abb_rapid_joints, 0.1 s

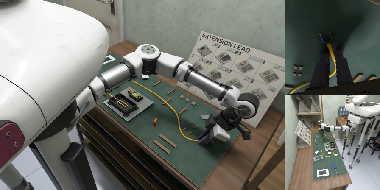R joints 18 95 98 88 -104 -103 155, 498 -412 27, -5 39 -92, -99 -15 -1, 12. Torso joints 553. Base. Camera -12 -348 636, 71 26 -65, 37 -93 2
MoveAbsJ [18.1,94.8,97.9,88.2,-103.9,-103.3,155.3], vmax, fine, tool0;
g_MoveTo 12.0;
Set_torso [552.7];
Set_base [0.0,0.0,0.0];

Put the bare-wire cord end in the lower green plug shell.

MoveAbsJ [18.1,94.6,98.0,88.2,-103.8,-103.2,155.3], vmax, fine, tool0;
g_MoveTo 0.0;
Set_base [-0.1,0.0,0.0];
